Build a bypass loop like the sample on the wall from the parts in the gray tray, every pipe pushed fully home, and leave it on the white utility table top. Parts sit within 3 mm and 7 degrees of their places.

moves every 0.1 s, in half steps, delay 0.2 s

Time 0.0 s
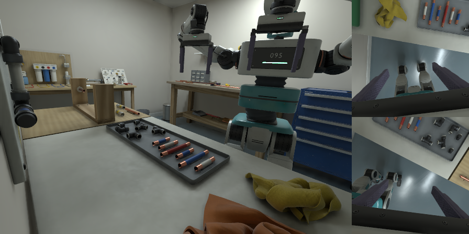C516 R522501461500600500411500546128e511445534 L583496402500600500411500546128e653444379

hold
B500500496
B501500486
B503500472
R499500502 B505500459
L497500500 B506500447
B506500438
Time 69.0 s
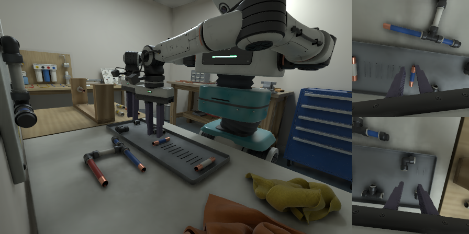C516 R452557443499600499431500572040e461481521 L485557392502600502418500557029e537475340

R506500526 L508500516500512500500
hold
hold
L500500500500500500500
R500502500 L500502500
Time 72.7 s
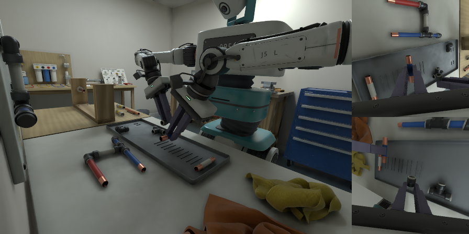C516 R498551403539583461442555559020e447485500 L499551370461583540443444559014e590485306

R548504431491500491500 L485504521507500507500
R529506449495500496500 L481506530
R516506467 L487506525
R506502485 L495502514
R501500496 L498500506
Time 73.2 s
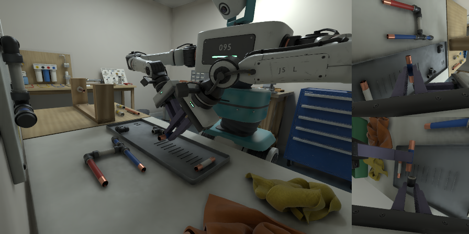C516 R510552387546577455447564555020e442491482 L496551373455577546447436555014e591489306

hold
hold
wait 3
R498500499499500502500
R497500498
R494500495499502502500
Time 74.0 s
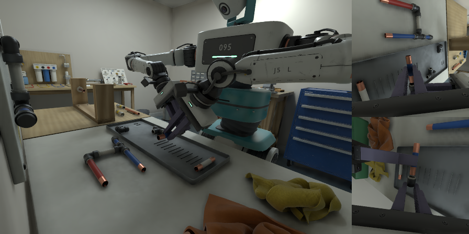C516 R510552386545577454447564555020e442491481 L495551374455577546447436555014e591489306

R487500488
R483498483
R481498482
R481500482
R485500487497500500500
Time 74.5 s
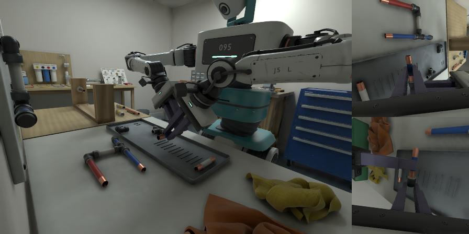C516 R507551383544577454446564555020e442491480 L495551374455577546447436555014e591489306

R490500493
R495500496
hold
hold
R498500499500500500518
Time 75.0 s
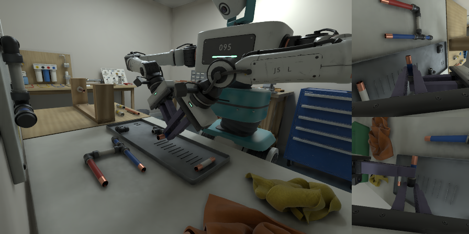C516 R504552381545576453446565554020e442491479 L495551374455577546447436555014e591489306

hold
hold
L500500500
hold
hold
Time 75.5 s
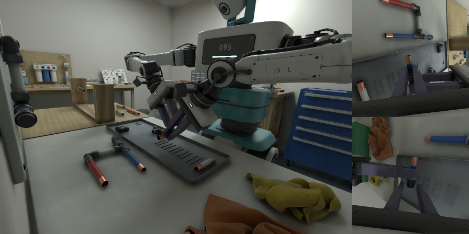C516 R504552380545576453446565554038e442491479 L496551374455577546447436555014e591489306

hold
hold
R502500501
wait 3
R495492506
R488482513502500501500
R477478528505500506500
